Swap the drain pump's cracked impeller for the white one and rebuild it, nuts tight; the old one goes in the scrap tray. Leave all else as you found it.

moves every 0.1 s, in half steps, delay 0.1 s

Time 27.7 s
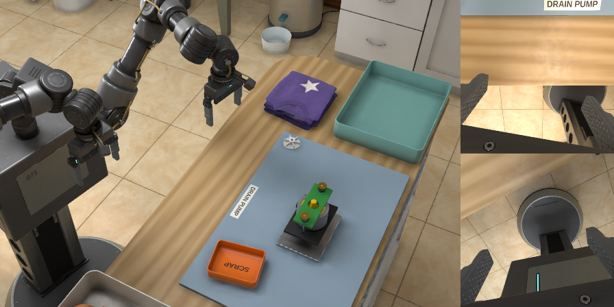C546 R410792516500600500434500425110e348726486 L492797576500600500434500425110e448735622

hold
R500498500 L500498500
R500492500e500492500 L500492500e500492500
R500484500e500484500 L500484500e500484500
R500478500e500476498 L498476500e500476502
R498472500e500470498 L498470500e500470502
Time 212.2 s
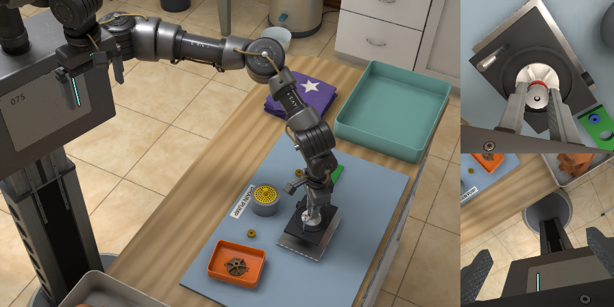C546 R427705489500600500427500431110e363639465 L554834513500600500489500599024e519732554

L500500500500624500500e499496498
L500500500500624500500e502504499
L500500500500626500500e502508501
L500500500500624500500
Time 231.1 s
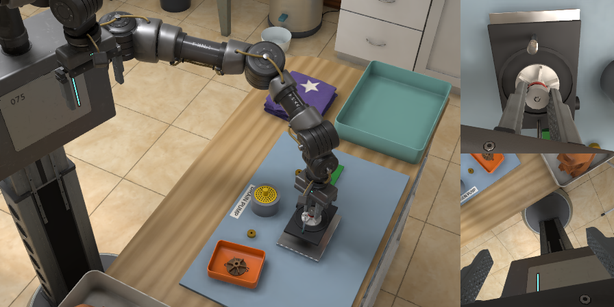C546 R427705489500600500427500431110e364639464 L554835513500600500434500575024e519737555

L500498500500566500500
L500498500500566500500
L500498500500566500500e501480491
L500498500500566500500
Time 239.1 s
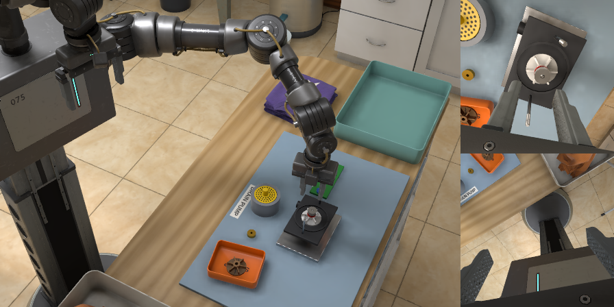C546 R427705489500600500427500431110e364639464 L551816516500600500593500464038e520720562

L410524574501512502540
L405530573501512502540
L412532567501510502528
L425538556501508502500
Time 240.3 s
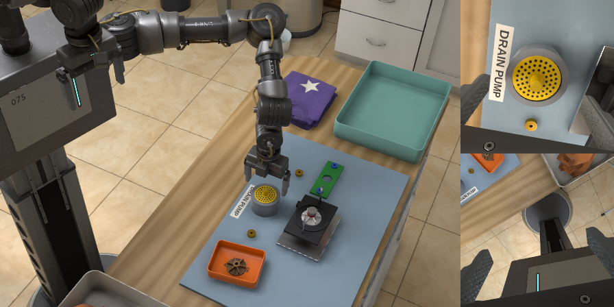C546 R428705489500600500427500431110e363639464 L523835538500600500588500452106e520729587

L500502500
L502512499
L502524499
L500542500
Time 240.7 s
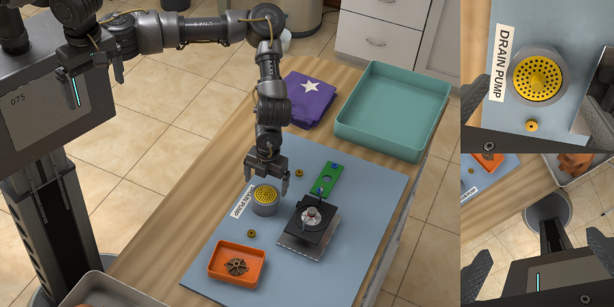C546 R427705489500600500427500431110e364639464 L523836538500600500588500452106e520730587

L498554501
L501560502
L500554500
L500542500
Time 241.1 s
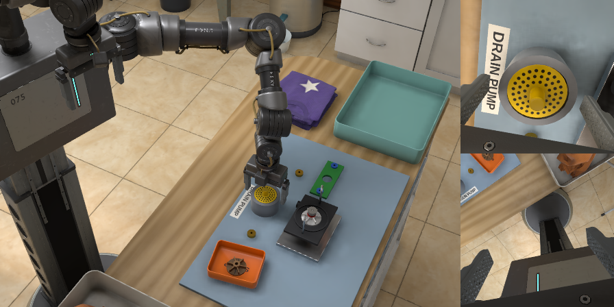C546 R427705489500600500427500431110e364639464 L523847538500600500588500452106e520737583

L500528500
L500512500
hold
hold
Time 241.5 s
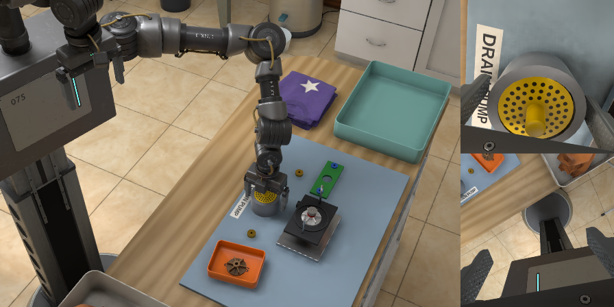C546 R427705489500600500427500431110e364639464 L523853538500600500588500452106e519740582

L498500501500500500475
hold
L500500500
hold
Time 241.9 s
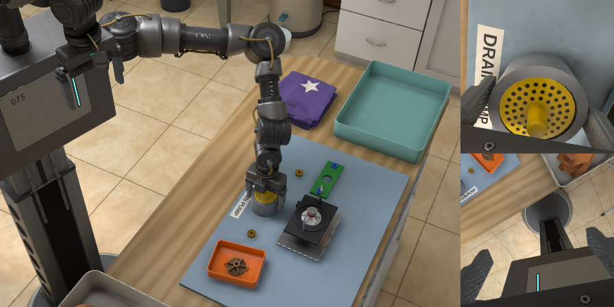C546 R427705489500600500427500431110e364639464 L523853538500600500588500452088e519740582

hold
hold
L500500500500500500490
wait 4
L500486500
L499468498
L499438498
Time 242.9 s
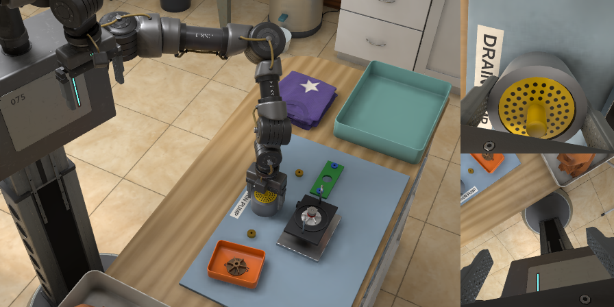C546 R427705489500600500427500431110e364639464 L523852538500600500588500452088e519739582

L499410498
L503390497
L510382493501500502500
L528388477
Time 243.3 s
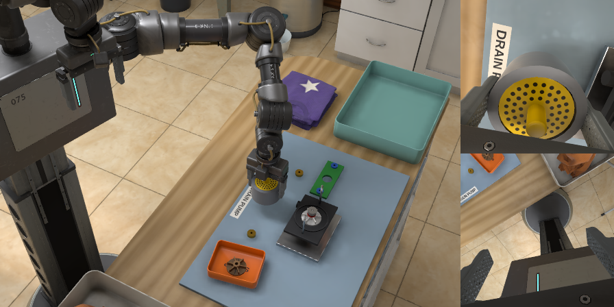C546 R427705489500600500427500431110e364639464 L523835538501600500588499452088e519730588

L548398460e503442476
L568418443
L584436434
L587448429
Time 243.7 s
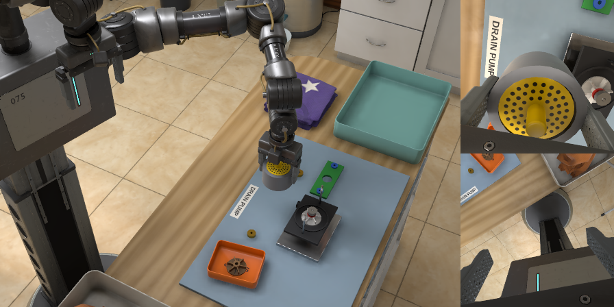C546 R427705490500600500427500431110e364639464 L532814531499600500588501452088e520719584

L584458432
L572482442
L554512458
L534548475
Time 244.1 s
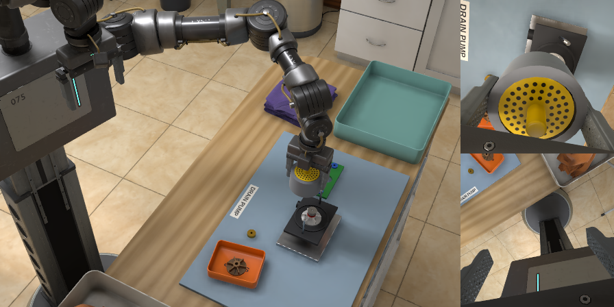C546 R427705489500600500427500431110e364639464 L549806517499600500588501452088e520716566

L517576488
L506592498
L501590502
L498572501
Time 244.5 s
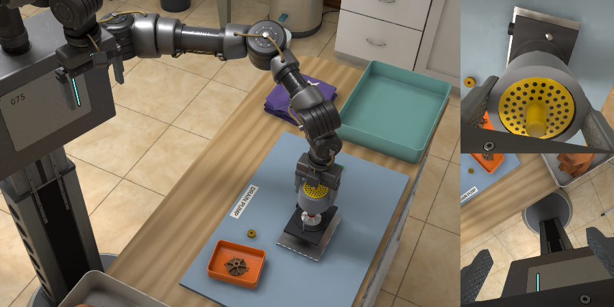C546 R427705489500600500427500431110e364639464 L554820513499600500588501452088e520725557

L498550501
L498532501
L498520501
L498510501
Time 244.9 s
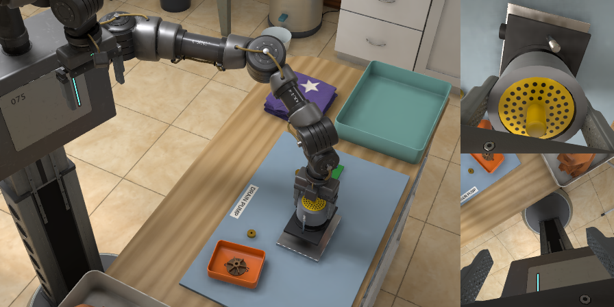C546 R427705489500600500427500431110e364639464 L554832514499600500588501452088e519732555

L500502500
hold
hold
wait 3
L498496501
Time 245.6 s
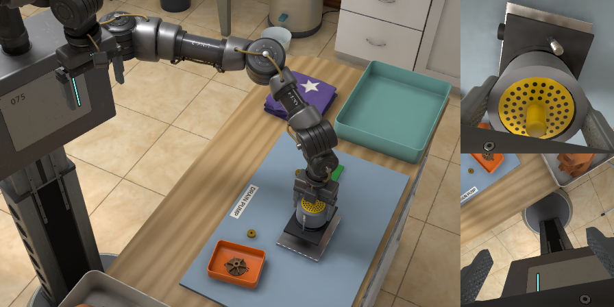C546 R427705489500600500427500431110e364639464 L554833514499600500588500452088e519733554

hold
hold
hold
L499500498
L499504498
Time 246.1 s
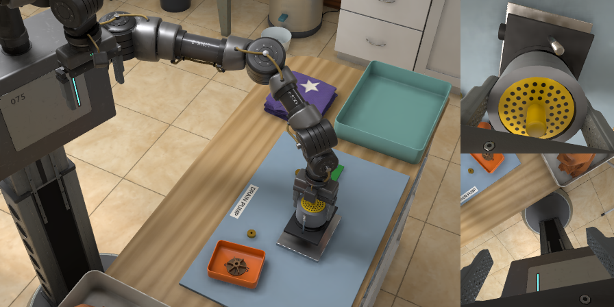C546 R427705489500600500427500431110e364639464 L554833514499600500588500452088e519733555

L500508500
L498508501
L498508501
L500508500
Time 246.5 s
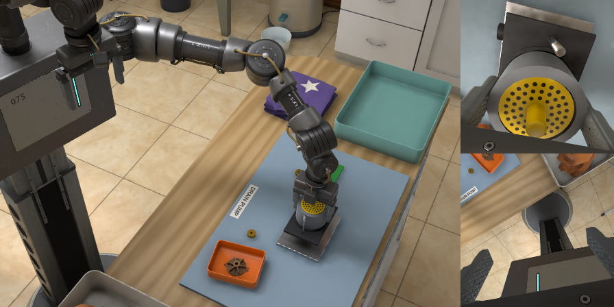C546 R427705489500600500427500431110e364639464 L554835513499600500588501452088e519734554

L500508500
L500506500
L500504500
L500498500
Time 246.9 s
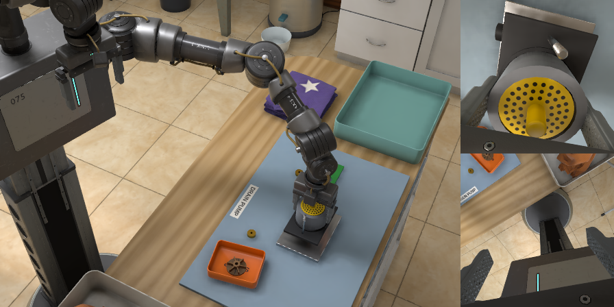C546 R427705489500600500427500431110e364639464 L554836514500600500588500452088e519735554

hold
L500498500
hold
hold
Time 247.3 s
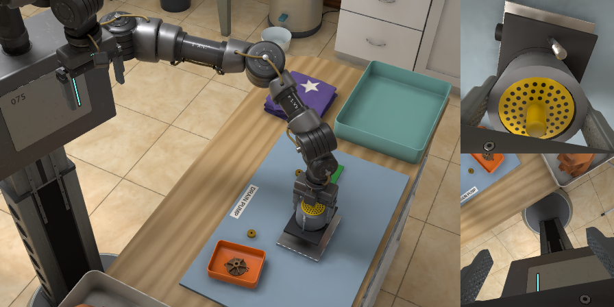C546 R428705489500600500427500431110e364639464 L554836514500600500588500452088e519735554

hold
L499500498500500500518
L500500500
hold
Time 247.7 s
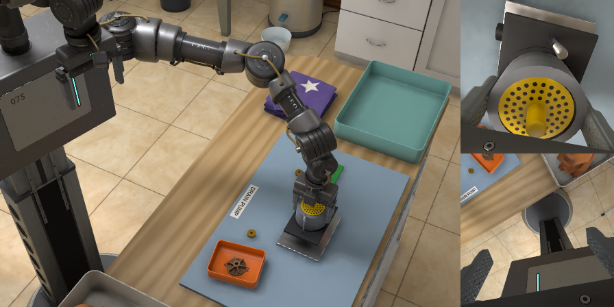C546 R427705489500600500427500431110e364639464 L554836513499600500588500452089e519735554

hold
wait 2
L499492498
L499480498
L498466501
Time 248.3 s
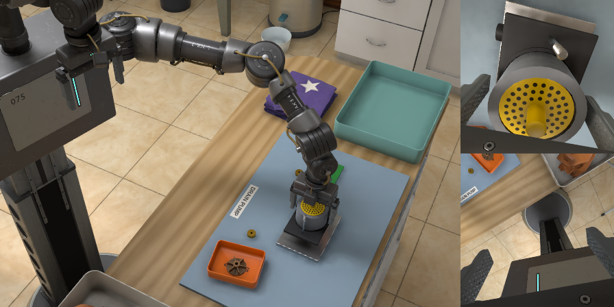C546 R427705489500600500427500431110e364639464 L554836513499600500588501452106e519735554

L499454502
L500442500
L500430500
L501432504500494500468
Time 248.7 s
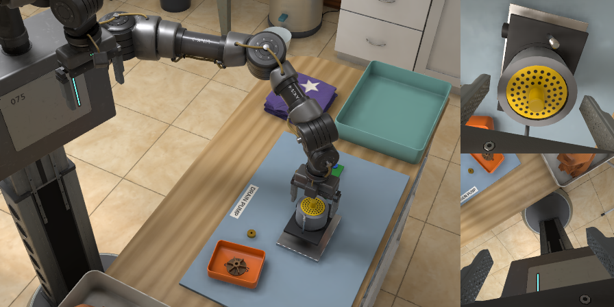C546 R427705489500600500427500431110e364639464 L554827514500600500588500452106e520729556

L504444511500482500500
L508466525500464500500
L513486536500446500500
L518500551500428500500
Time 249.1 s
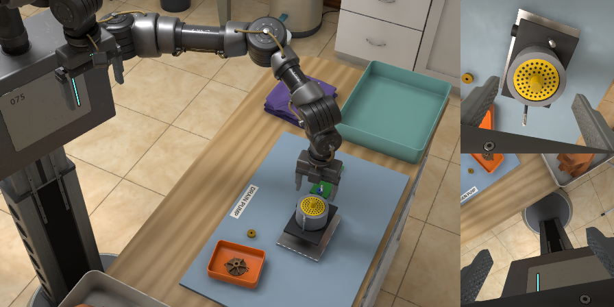C546 R427705489500600500427500431110e364639464 L555815516500600500593500464078e520723561

L523504560500412500500
L524504566500402500500
L523504568500400500500
L523502568500400500500e500502540
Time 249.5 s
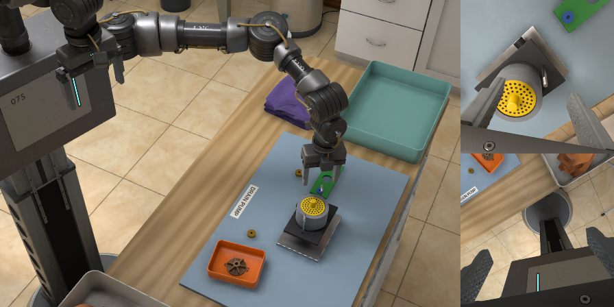C546 R427705489500600500427500431110e364639464 L559815528500600500597500523074e521725570

Re500500500 L525502568502398499500e499498536
L524504566500398500500
L523506568500398500500e495508539
L526500570500398500500e497498532
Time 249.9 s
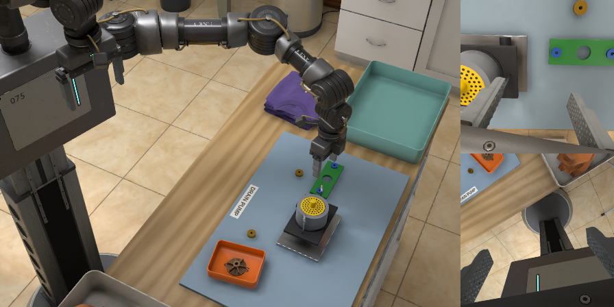C546 R427705489500600500427500431110e364639464 L564816542500600500558500582074e521727579

L524502570500398500500e498506526
Re499502503 L524508564500398500500e497518524
L523516560500398500500
L517538549502406499500
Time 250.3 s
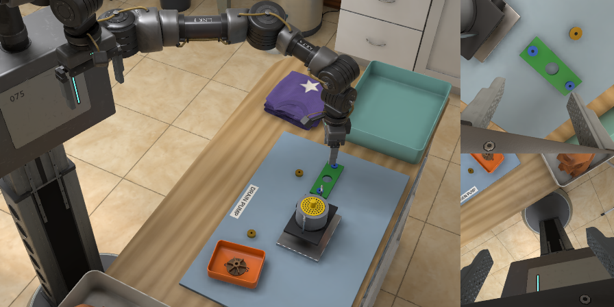C546 R427704490500600500427500431110e364637463 L569817556500600499487501599074e520728585

L513558534502418499500
L506582519500432500500
L504590507500444500500
L503586501500452500500
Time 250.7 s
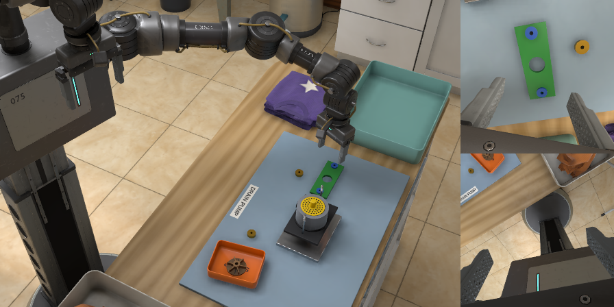C546 R427705490500600500427500431110e364639464 L572829564500600500433500574074e519737584

L499578496500460500500
L497562499499470498500
L498544501499482498500
L501524502
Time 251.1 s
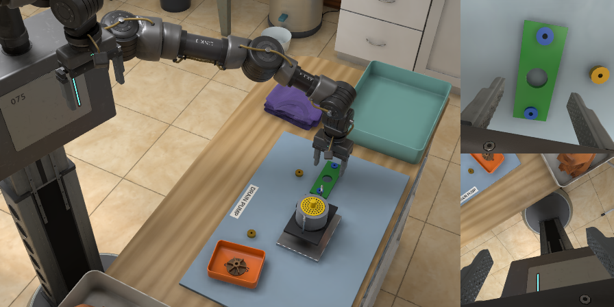C546 R428705489500600500427500431110e364639464 L572845564499600500414500551074e518749576

hold
L499502498502500499500
hold
hold
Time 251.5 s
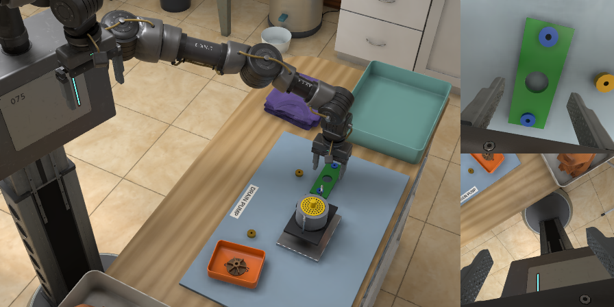C546 R427705490500600500427500431110e364639464 L572848564500600500412500548074e517752574

L500506500
L502516501
L501530502e491532463
L499536498e485540457
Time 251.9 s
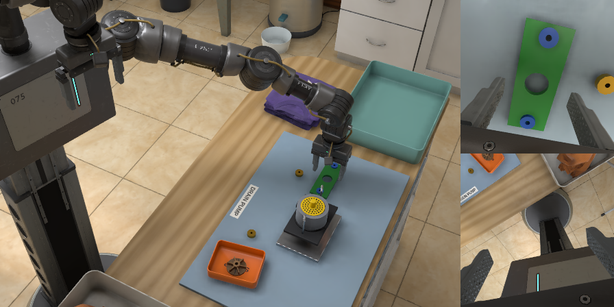C546 R427705490500600500427500431110e364639464 L572850564500600500412500548074e517754571

L499532498500500500500e485536465
L501520498
L501510502
hold
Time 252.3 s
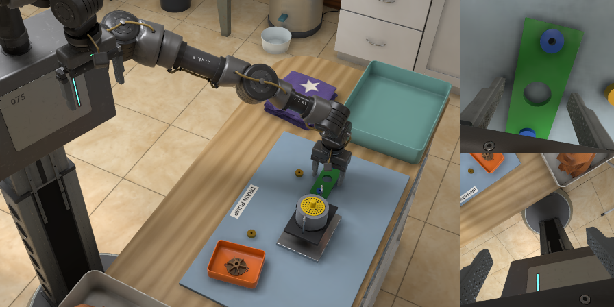C546 R427705489500600500427500431110e364639464 L572856564500600500412500548074e514760564

hold
L500500500500500500474
hold
hold
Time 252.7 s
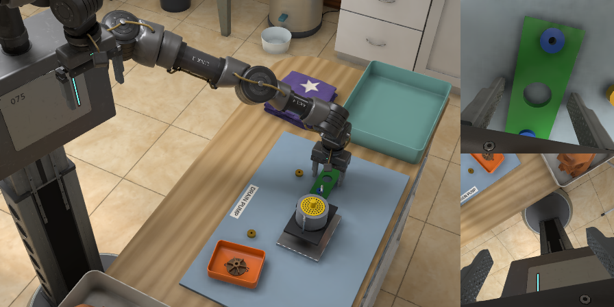C546 R427705490500600500427500431110e364639464 L572857564500600500412500548074e514761564

hold
hold
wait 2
L499500498500500500490
hold
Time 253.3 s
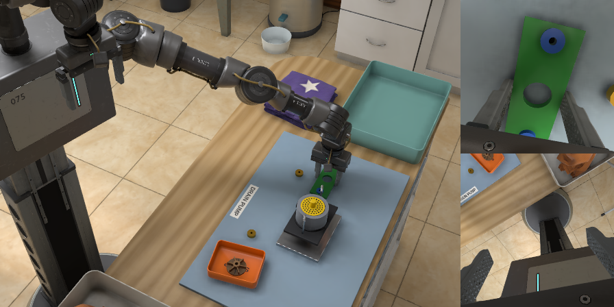C546 R427705489500600500427500431110e364639464 L572857564500600500412500548055e514761564

hold
hold
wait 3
L498492501e505488511
L498484501e511476524
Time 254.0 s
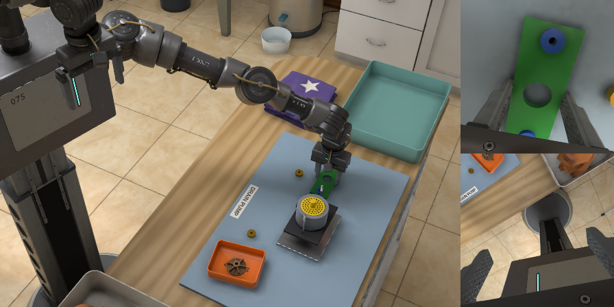C546 R427705489500600500427500431110e364639464 L572857564500600500412500548055e514761564

L501472502e516462537
L500464500e515456543
L500448500
L498438501
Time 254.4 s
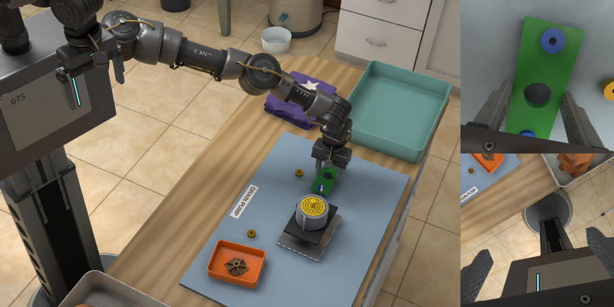C546 R428705489500600500427500431110e364639464 L573852564500600500412500548055e517754570

L498424501
L498414499
L496410495
L495410489
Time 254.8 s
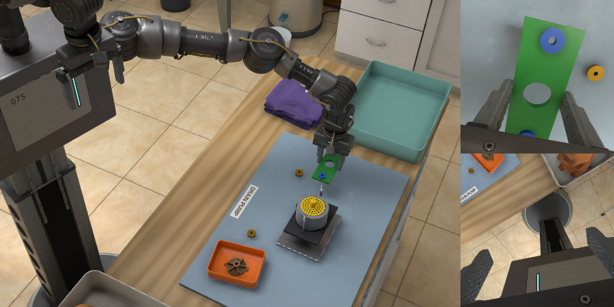C546 R427705489500600500427500431110e364639464 L572837564500600500412500548055e519742581

L491414478
L486420462e500448508
L479434446e502442493
L475448432e504450478
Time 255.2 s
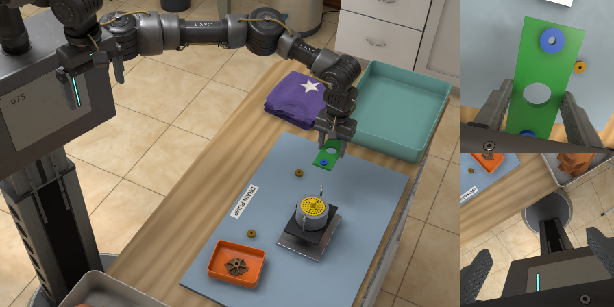C546 R427705490500600500427500431110e363639465 L571819559500600500412500548055e520731586

L472460423e503462468
L469470420e504470465
L468474418e503474461
L468478418
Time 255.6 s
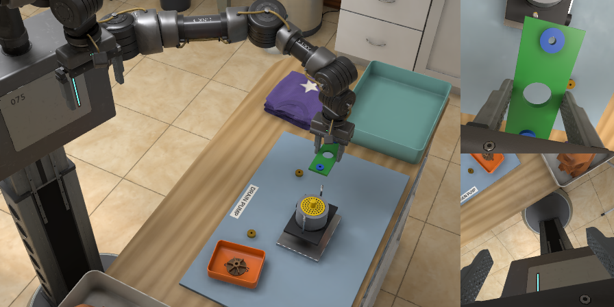C546 R427705489500600500427500431110e364639464 L565810542500600500412500548055e521721579

L468478416e501480448
L470476415e499478444
L471478421e497480444
L472486429
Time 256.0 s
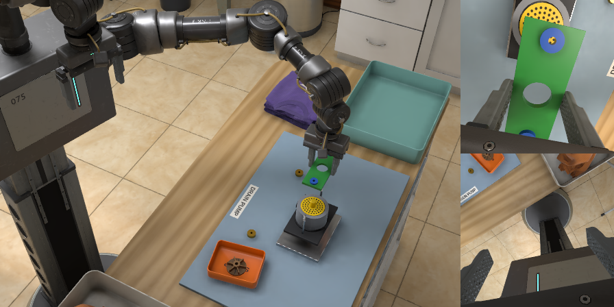C546 R427705490500600500427500431110e364639464 L559806527500600500412500548055e521718571

L479498444
L485512459
L491526478
L495536489
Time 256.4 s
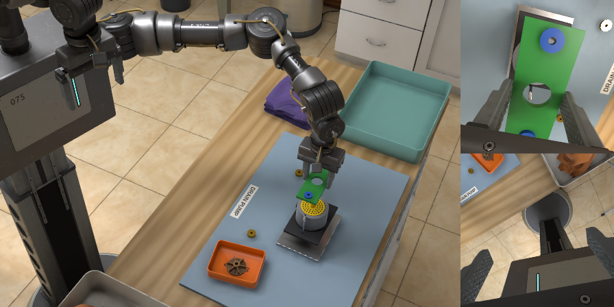C546 R427705489500600500427500431110e364639464 L554805515500600500412500548055e520718561

L499538496
L500536500
L500532500
L498530501
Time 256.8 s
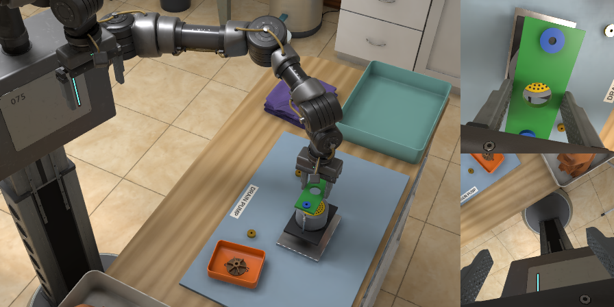C546 R427705489500600500427500431110e364639464 L554813514500600500412500548055e520722559

L500524500
L500518500
hold
hold
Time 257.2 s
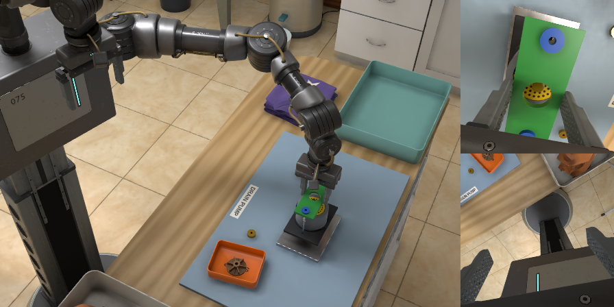C546 R427705489500600500427500431110e364639464 L554819514500600500412500548055e520726559

hold
L498500501
L498504501
L498508501
L500510500
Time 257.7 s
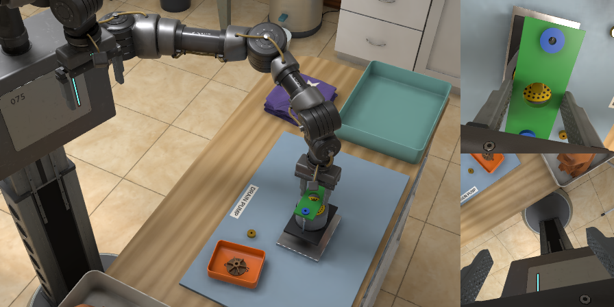C546 R427705489500600500427500431110e364639464 L554819514500600500412500548055e520726559

L499512498
L499510498
L500510500
L500508500
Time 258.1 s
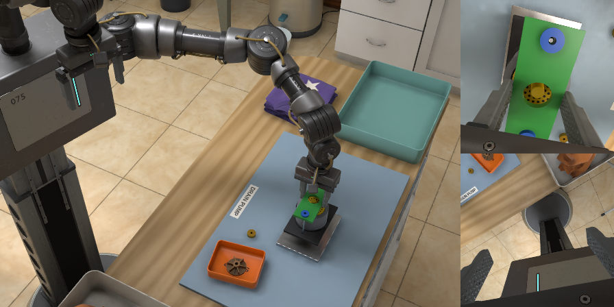C546 R427705489500600500427500431110e364639464 L554821513500600500412500548055e520728558

L498510501
L500510500
L500510500
L500510500
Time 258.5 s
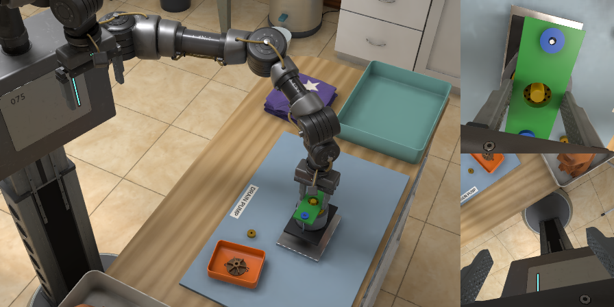C546 R427705489500600500427500431110e364639464 L554824513500600500412500548055e520729558

L498510501
L498508501
L500508500
L500510500
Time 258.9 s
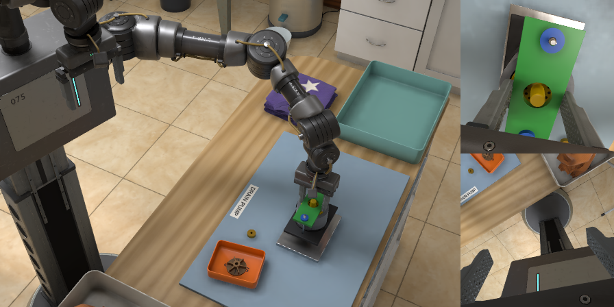C546 R427705489500600500427500431110e364639464 L554826514500600500412500548055e520730557

L500498500
hold
L500498500
hold
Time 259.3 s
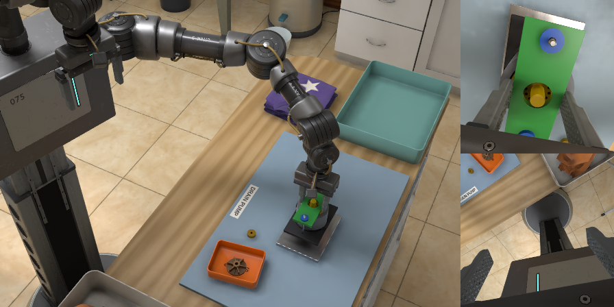C546 R427705489500600500427500431110e364639464 L554826513500600500412500548055e520730557

hold
hold
hold
hold
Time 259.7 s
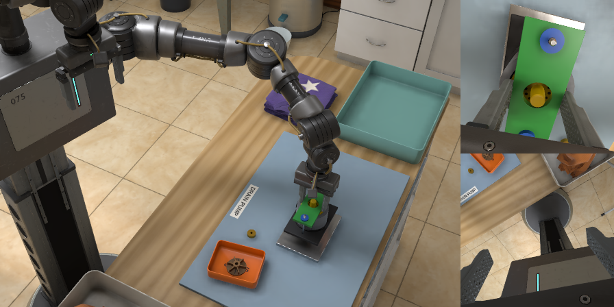C546 R427705489500600500427500431110e364639464 L554826514500600500412500548055e520730557

hold
hold
L500500500
L500502500
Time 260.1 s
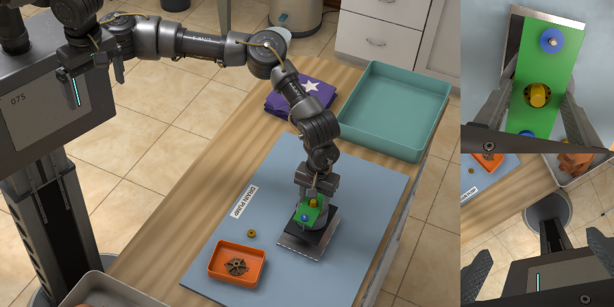C546 R428705489500600500427500431110e364639464 L554826514500600500412500548055e520730557

L500506500
L500508500
L500508500
L500500500
